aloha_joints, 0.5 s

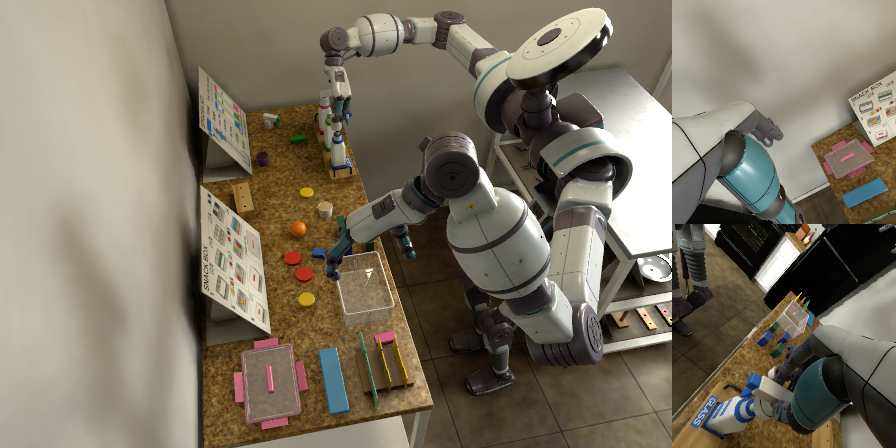R joints 1 84 26 105 -59 79 96, 532 -514 266, 21 1 -98, -2 100 1, 15, tips 20 39 153, 37 72 155, 8 76 154. L joints 108 58 -34 96 71 -112 24, 664 447 633, 0 0 -100, -100 0 0, 119, tips 21 14 152, 30 -130 154, 6 -130 154. Torso joints 495. Base. Camera 839 1047 1398, -12 -67 -73, -98 21 -3
[1.889, 1.012, -0.593, 1.672, 1.239, -1.948, 0.420, 1.00, 0.021, 0.014, 0.152, 0.030, -0.130, 0.154, 0.006, -0.130, 0.154, 0.015, 1.464, 0.449, 1.826, -1.029, 1.384, 1.671, 0.13, 0.020, 0.039, 0.153, 0.037, 0.072, 0.155, 0.008, 0.076, 0.154, 0.495, 0.000, 0.000, 0.000]

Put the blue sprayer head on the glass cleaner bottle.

[1.889, 1.013, -0.593, 1.672, 1.239, -1.947, 0.420, 1.00, 0.021, 0.014, 0.152, 0.030, -0.130, 0.154, 0.006, -0.130, 0.154, 0.016, 1.423, 0.437, 1.779, -0.969, 1.379, 1.657, 0.00, 0.028, 0.076, 0.137, 0.030, 0.050, 0.145, 0.008, 0.060, 0.147, 0.495, 0.000, 0.000, 0.000]
